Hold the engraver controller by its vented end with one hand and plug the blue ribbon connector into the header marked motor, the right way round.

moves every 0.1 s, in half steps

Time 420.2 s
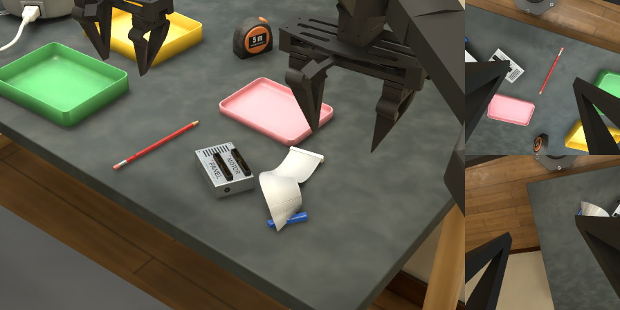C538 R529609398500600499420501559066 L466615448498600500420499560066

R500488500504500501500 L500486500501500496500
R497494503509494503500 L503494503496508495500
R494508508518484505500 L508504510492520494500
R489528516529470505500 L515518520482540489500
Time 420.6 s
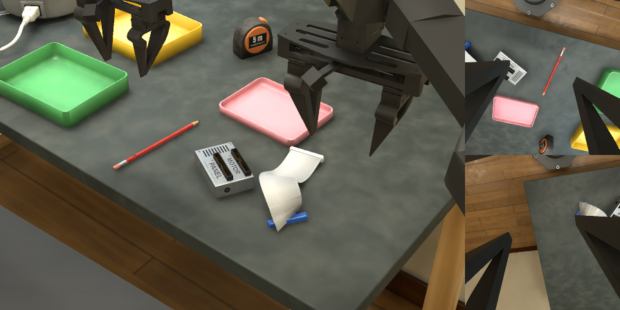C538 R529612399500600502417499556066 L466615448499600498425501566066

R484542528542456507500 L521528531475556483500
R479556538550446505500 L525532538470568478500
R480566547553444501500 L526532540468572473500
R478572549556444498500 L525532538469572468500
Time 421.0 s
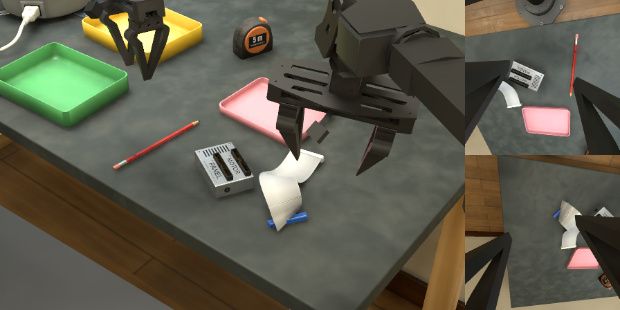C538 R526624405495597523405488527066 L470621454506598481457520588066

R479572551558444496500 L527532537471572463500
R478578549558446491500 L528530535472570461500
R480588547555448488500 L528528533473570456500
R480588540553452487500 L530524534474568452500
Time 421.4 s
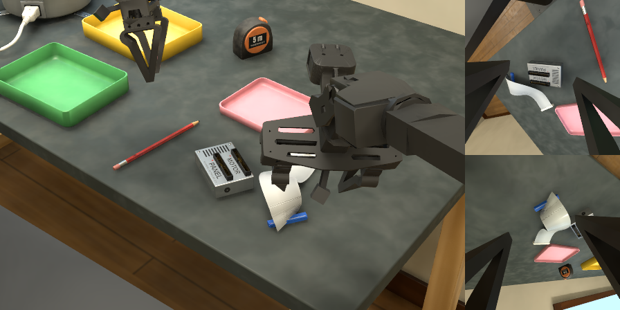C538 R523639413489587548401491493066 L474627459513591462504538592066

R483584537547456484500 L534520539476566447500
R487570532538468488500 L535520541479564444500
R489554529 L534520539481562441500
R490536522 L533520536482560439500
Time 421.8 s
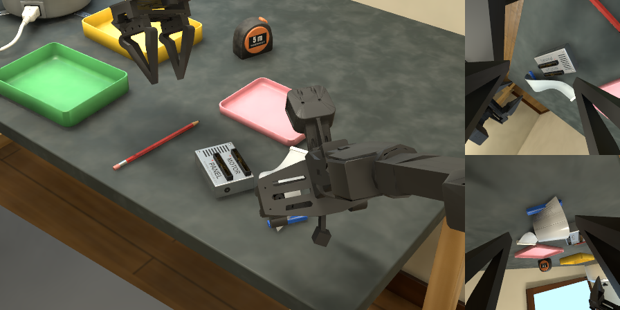C538 R522651418485578561403500476066 L478633465521581445550540577066

R494518513506496500500 L530522532481558437500
L527528525483556434500
L525536517482552432500
L525538505484546432500
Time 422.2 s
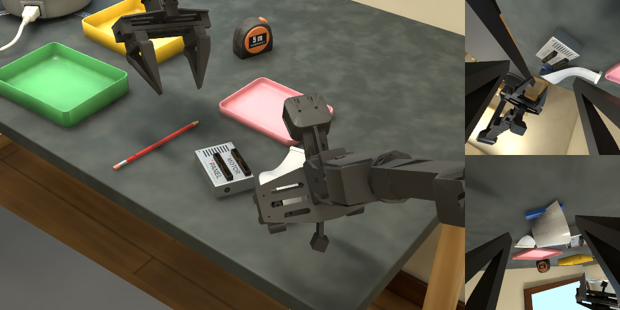C538 R521653419484577561403501475066 L482640469526566430583522551066

L523534494487538435500
L522532482489528449500
L518534477494516468500
L516528478
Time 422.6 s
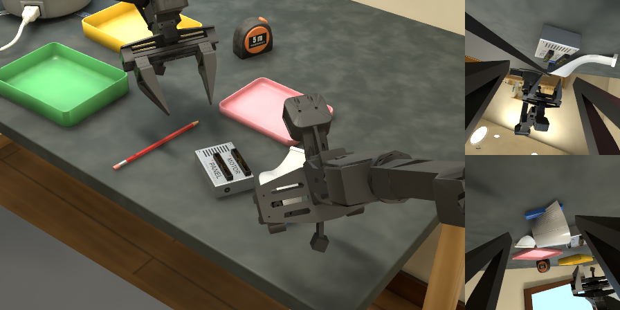C538 R521653419484577561403501475066 L484647467530555422593501536066

hold
hold
hold
R497496505 L505494496
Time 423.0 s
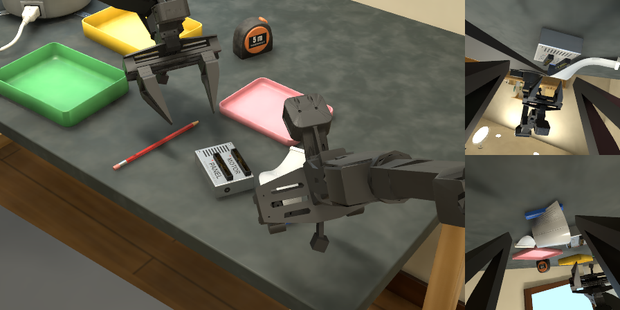C538 R521653419484577561403501475066 L485649466530554422593500536066

R492502513499502498500 L512498492499500498500
R484512522496504495500 L521506487
R479516532496504495500 L527512479500502500500
R478516537500500494500 L530516475500502500500
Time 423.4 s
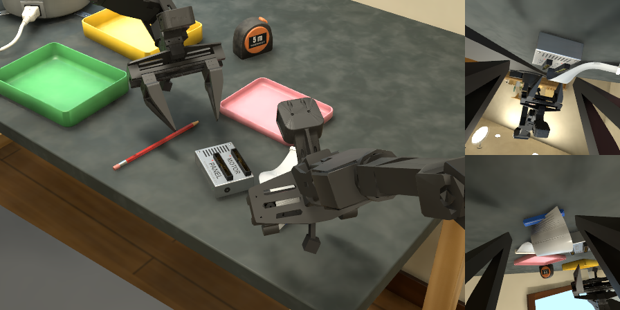C538 R519657421487580559403501478066 L487652464529554421593502536066

R484512535 L528516476
R491506530 L527514481
L525506487501500496500
L523500493
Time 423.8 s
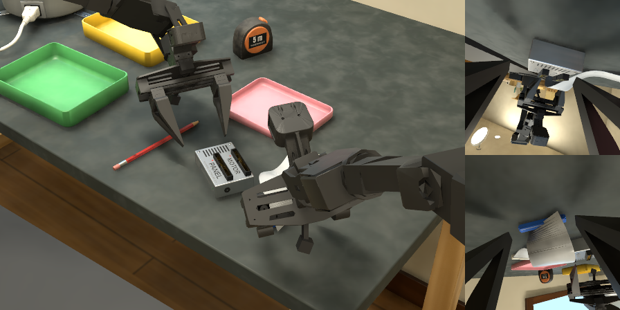C538 R519661423489581558403503477066 L490656461528555421594503535066

L520494496
hold
hold
hold
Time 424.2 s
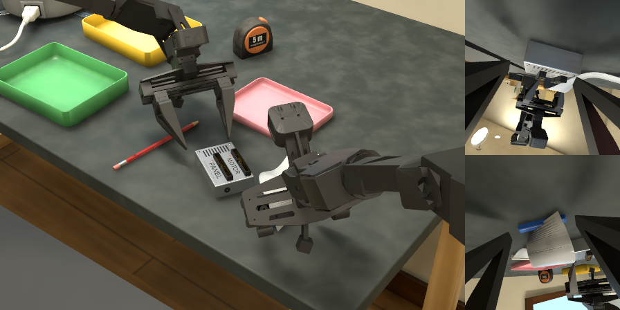C538 R519661423489581558403503477066 L491657460528555421594503535066

R497488516507500502500 L513486502501500497500
R497492518 L516486503
R498496520508500504500 L518488503502500499500
R495496518508500504500 L515490499
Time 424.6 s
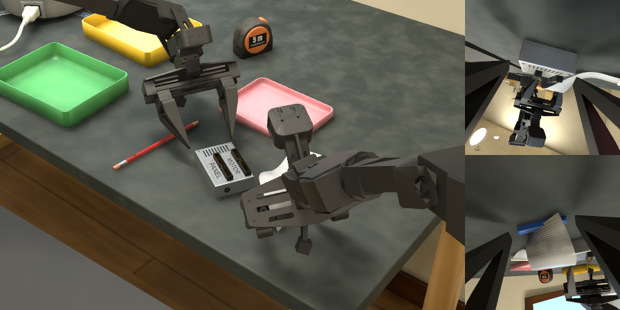C538 R518662424488580559403503477066 L492657461528555421594504535066

R495496518509500503500 L511496494499500498500
R494494519 L508504491
R495494516 L509506489
R494494515507498502500 L509508489
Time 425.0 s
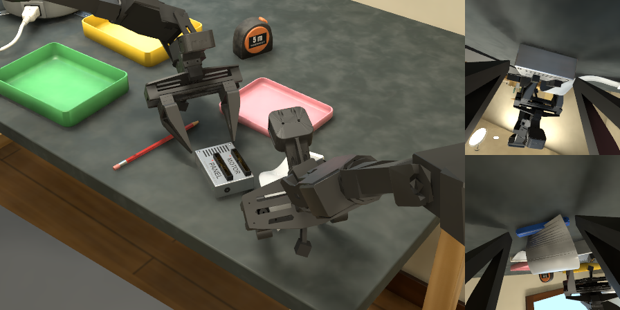C538 R518663425488579561403503477066 L492659460527555421594504535066

L509504489499498498500
hold
L506494494
hold
hold
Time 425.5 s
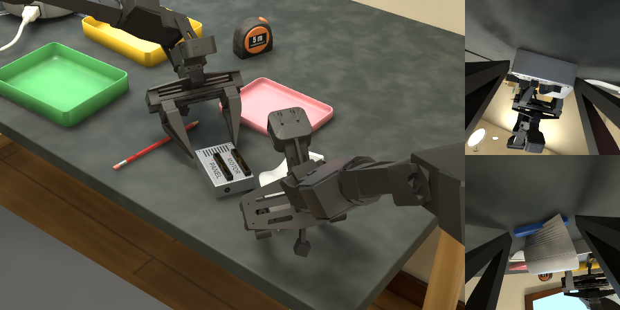C538 R518663426487578561403503477066 L493660459528555421593504535066

R499490509504500501495 L505490496499500498484
R499492509
R498494507
hold
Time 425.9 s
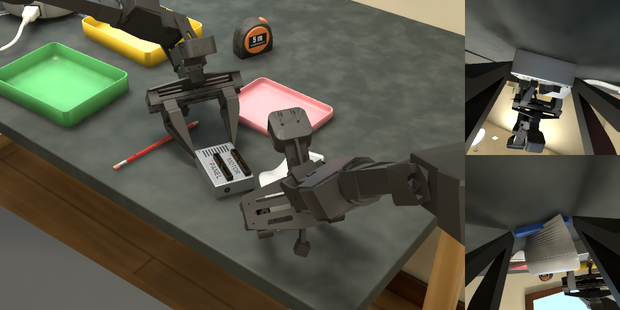C538 R518663426488578562403503477061 L493660459528555421593504536059

hold
R499492504502498499500
hold
hold
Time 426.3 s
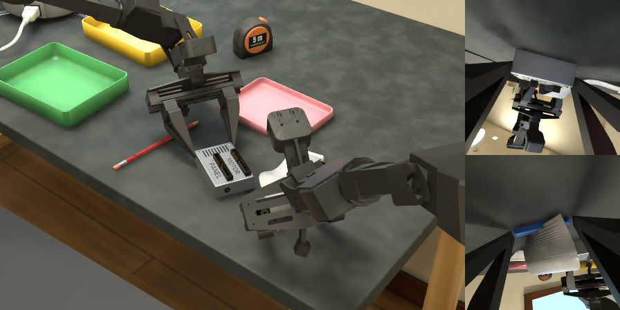C538 R518663426487577562403503476061 L493660459528555421593504536059

hold
R501494504500502500500
R503496503
R503496503499502498500
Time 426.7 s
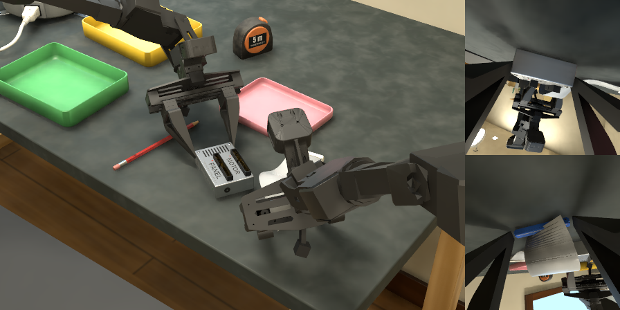C538 R518664426488578562403503477061 L493660459528555421593504536059

R503494503499500498500
hold
hold
hold
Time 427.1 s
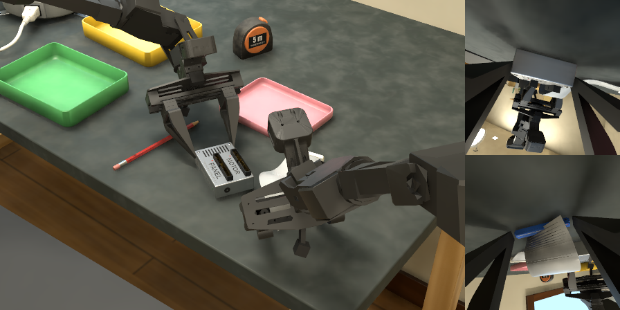C538 R518664426488578561403502478061 L493660459528555421593504536059

R503494503501498497484
hold
hold
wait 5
R501470504503500501500 L505486496
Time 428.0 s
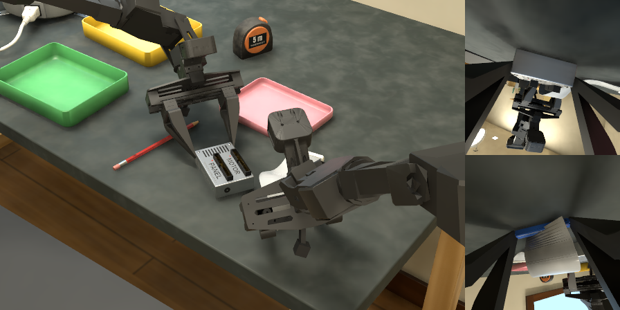C538 R518664426488578561403503478054 L493660459528555421593504536059

R503446501502502506500 L508484498501502497500
R504436499495512518500
R502428499488524533500
R501430502480536547500
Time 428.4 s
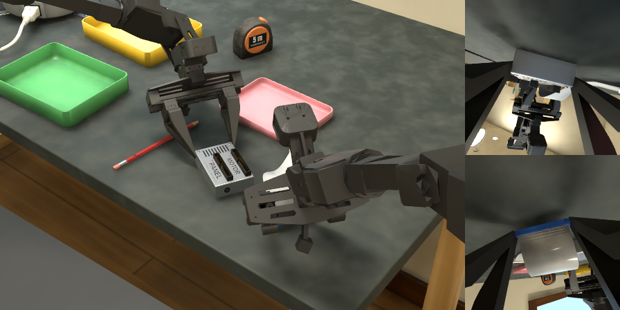C538 R519661424486581557402496481054 L493660459527555421594504535059

R500436500473540553500 L507482496
R497446499467542553500 L509468489502504493500
R494454500464542552500 L510458480504508492500
R490454501463544548500 L508462461503516495500
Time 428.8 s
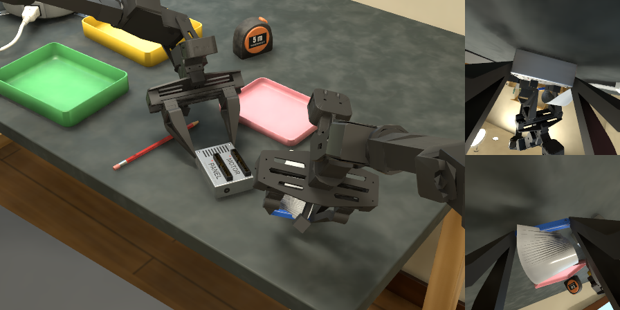C538 R519657422475586544405469507054 L493660459527555421594504534059

R485454505463544546500 L508468447503522497500
R483462506459542543500 L508472436503526497500
R480466509459540541500 L508478434503528497500
R478470509458540539500 L507484439503526497500
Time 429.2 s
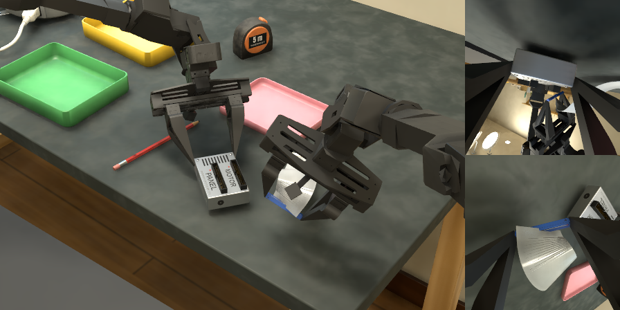C538 R517653422463588531420453539054 L493659450516557419597504523059

R476472510456542538500 L507488449503524495500
R472474511455540536500 L506490462503518495500
R470476512454540534500 L506490475503514495500
R471480514452538533500 L509492489
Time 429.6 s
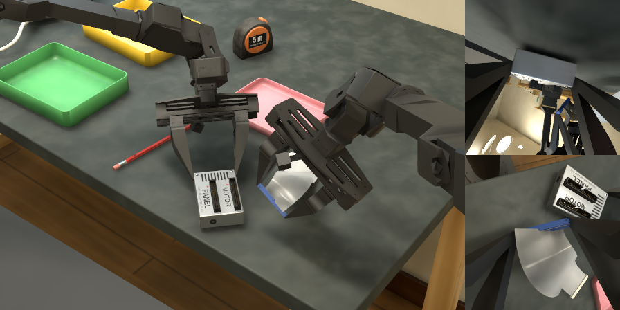C538 R513651422452586517443455568054 L493659443507558419599504512059

R471482514451538531500 L510496499503502495500
R471484516449538530500 L508500504
R470482516448536528500 L506502506503500497500
R468482519447536526500 L504500505
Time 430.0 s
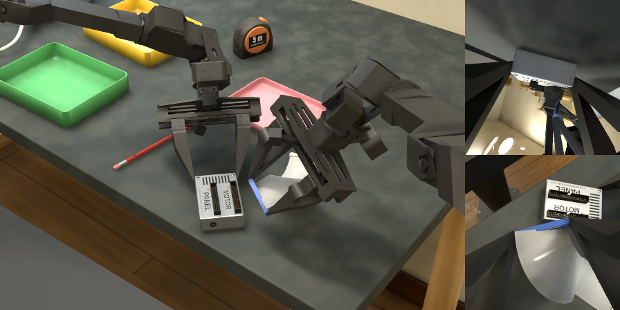C538 R509651423441581503467472590054 L493661442506558419599504511059

R471484520447534524500 L504498505501500497500
R475488521451530523500
R482492521456526519500
R487498525469518514500
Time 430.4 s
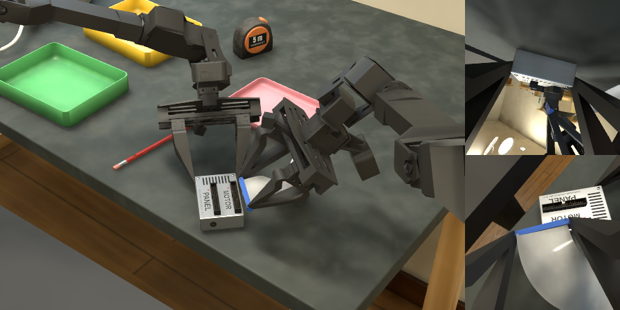C538 R505651425433574492484496599054 L493661442506558419599504511059

R492502528482512510500
R495498525
hold
hold
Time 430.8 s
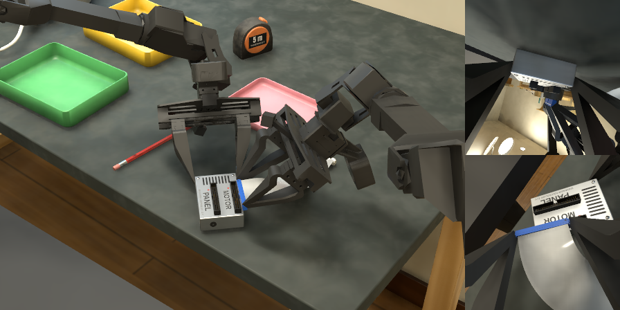C538 R504654428429569488490508599054 L493661442506558419599504511059

hold
hold
R497484516506502504500
R495484523508504506500
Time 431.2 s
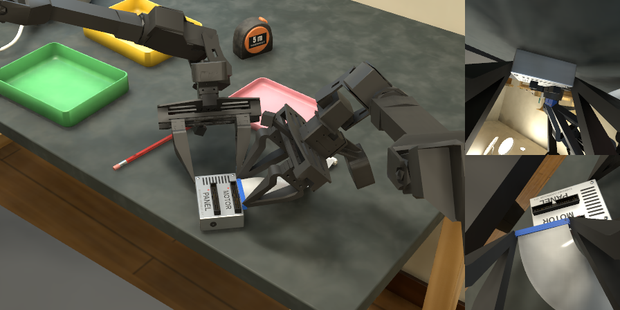C538 R503654428429569488491507599054 L493661442506558419599504511059

R492484528511504509500
R490484528512504511500
R490486528512504511500
R492488526509504510500
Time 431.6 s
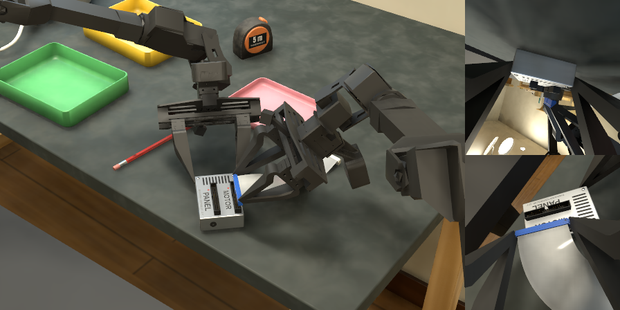C538 R502654431426567491492504600054 L493661442506558419599504511059

R495492518
R498494513504502505500
R501494510
R502492508
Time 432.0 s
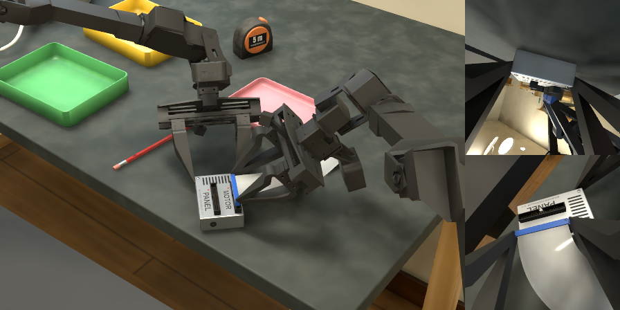C538 R501656432425565492492503600054 L493661442506558419599504511059

R502488508
hold
hold
hold
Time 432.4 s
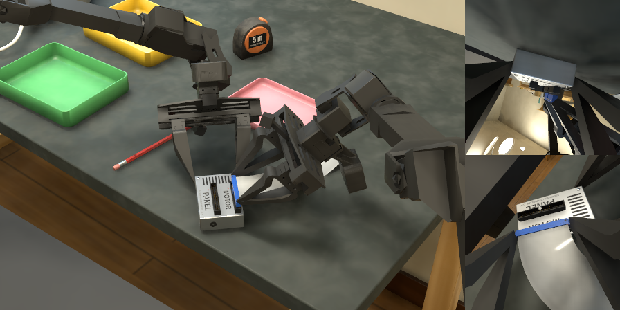C538 R502656432424565492492503600054 L493661442506558419599504511059

hold
hold
R499486509
R498486507503502503500
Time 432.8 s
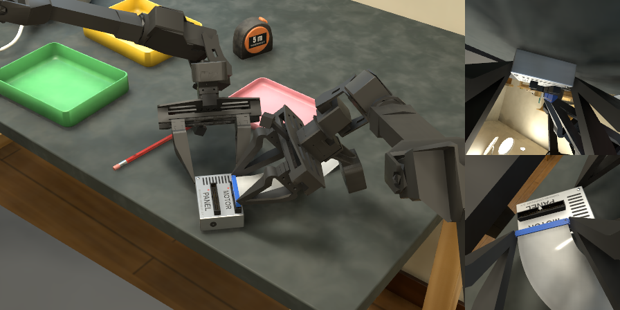C538 R502656432424565492492503600054 L493661442506558419599504510059

hold
R498486507
R500490506
R500492506503502501500
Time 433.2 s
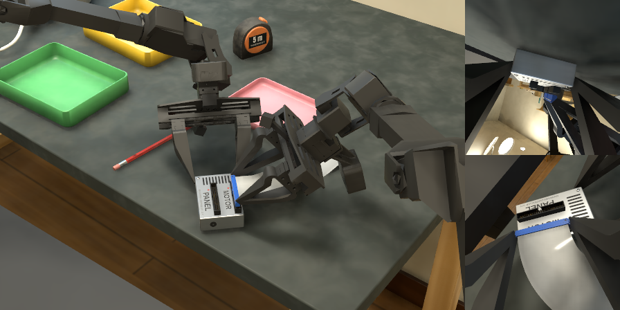C538 R501656432424565492492503600054 L493661442506558419599504510059

R502496506
R502498506501502502500
R502498506
R501498504
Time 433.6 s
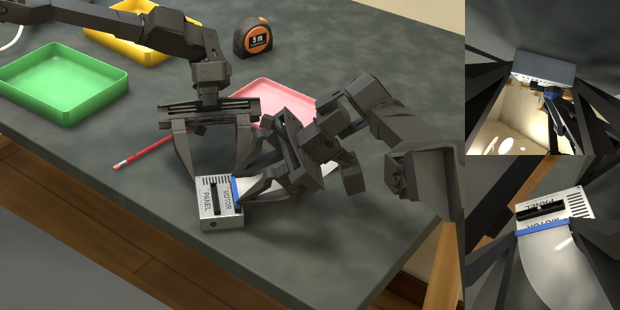C538 R501657432424564492493503600054 L493661443506558419599504511059

hold
R502484508504500501500
R501472510506500500500
R501470510
hold
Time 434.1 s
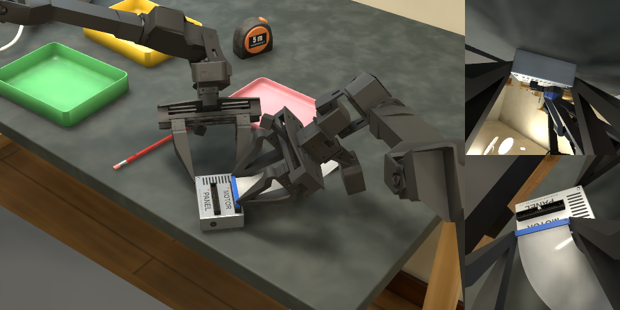C538 R501657432424565492492503600054 L493661442506558419599504511059

R501470510507502502500
hold
R501472510
hold
R501480508504502501500
R499488504503502501500
R501492502
R501494502503500501500
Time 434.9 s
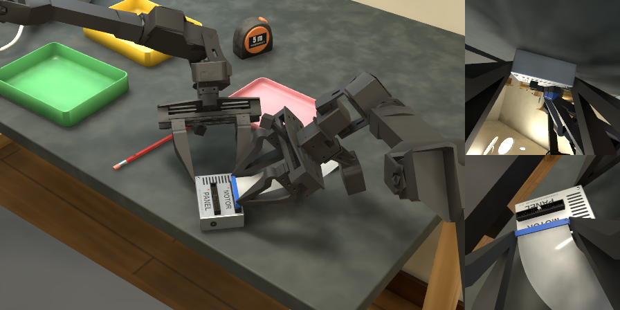C538 R501657432424565492493504600054 L493661443506558419599504511059

R501494502
R500494500
R500496500501500502500
R500500500
R499502498500500500500
hold
R500490500502500499500
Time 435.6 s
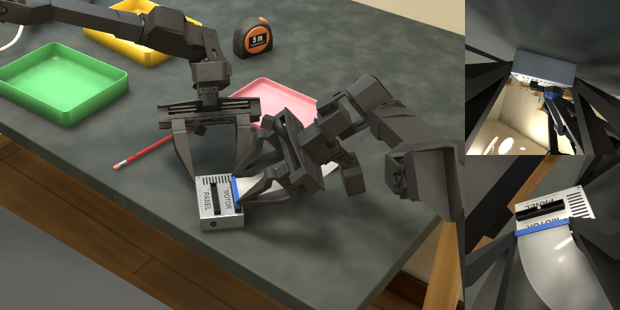C538 R502657432423564492493503600054 L493661443506558419599504511059

R499476503506500500500
R499474504
hold
hold
R503488501504500499500
R504502499501498497500
R505512496499498496500
R506522492498498494500
R506526492496498495500
hold
R504508494499500496500
R504492499501500497500
R504488499502500499500
hold
hold
R505500496499500496500
R506512494494500496500
R507524489494500494500
R508536487491500492500
R508540487
hold
R503520491494500494500
R501500496499500496500
R499496496
R499494498499502498500
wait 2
R504518492494502496500
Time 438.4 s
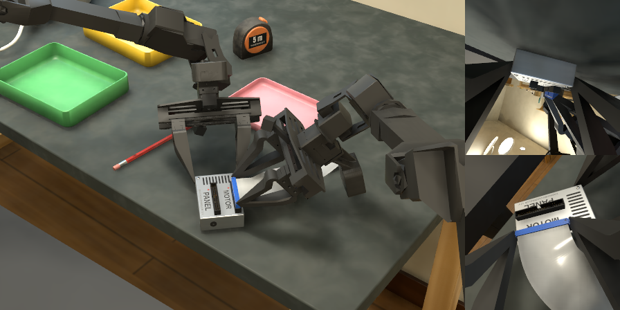C538 R502657432423564493493502600054 L493661443506558419599504511059

R508538487491502492500
R511550484488500489500
R513558481487498487500
R512562479
